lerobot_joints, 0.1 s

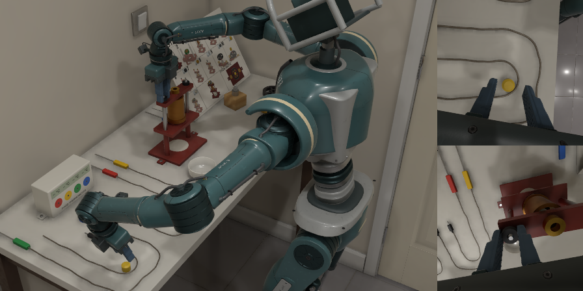R joints 98 4 -94 60 -82 91 55, 544 3 1086, 1 0 -100, 1 -100 0, 23. L joints 95 87 -119 91 -69 69 -104, 343 470 914, -6 -34 -94, -99 17 0, 40. Torso joints 465. Base. Camera -448 1280 2021, 43 -70 -57, -85 -52 0
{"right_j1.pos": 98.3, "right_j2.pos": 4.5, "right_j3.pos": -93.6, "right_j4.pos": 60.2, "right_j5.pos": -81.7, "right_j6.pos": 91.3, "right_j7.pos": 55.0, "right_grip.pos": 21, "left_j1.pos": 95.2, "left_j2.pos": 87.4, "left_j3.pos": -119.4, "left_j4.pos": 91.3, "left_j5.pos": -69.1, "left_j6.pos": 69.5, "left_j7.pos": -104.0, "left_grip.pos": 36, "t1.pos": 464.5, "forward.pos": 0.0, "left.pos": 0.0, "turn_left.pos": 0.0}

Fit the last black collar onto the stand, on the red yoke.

{"right_j1.pos": 98.0, "right_j2.pos": 4.3, "right_j3.pos": -93.8, "right_j4.pos": 60.0, "right_j5.pos": -81.6, "right_j6.pos": 91.4, "right_j7.pos": 55.0, "right_grip.pos": 32, "left_j1.pos": 95.2, "left_j2.pos": 87.5, "left_j3.pos": -119.3, "left_j4.pos": 91.4, "left_j5.pos": -69.2, "left_j6.pos": 69.6, "left_j7.pos": -103.9, "left_grip.pos": 36, "t1.pos": 464.2, "forward.pos": 0.0, "left.pos": 0.0, "turn_left.pos": 0.0}
